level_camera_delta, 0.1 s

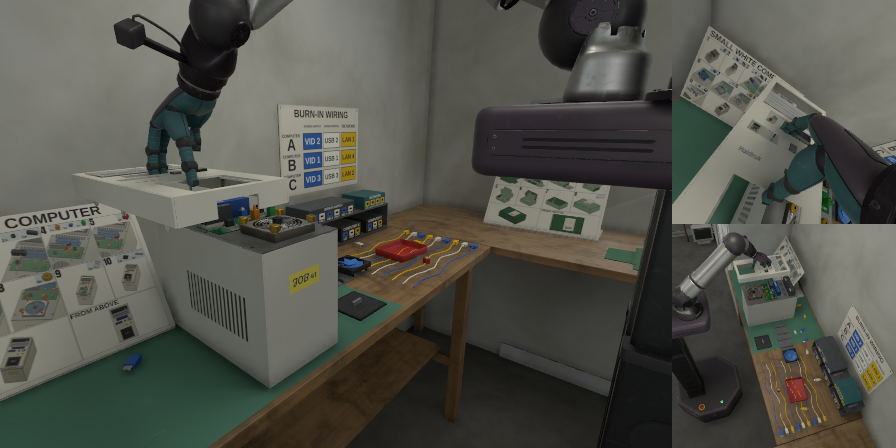R -252 74 566, -4 100 -6, -76 1 64, 89, tips 14 -7 124, 24 97 126, 7 96 126, -10 43 56, -22 42 51. Base. Camera 422, 0 26 97, 100 0 0

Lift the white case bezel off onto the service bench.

R480502451500500500486t501523503i499485502m500489500r500499500l501499501 B500500500
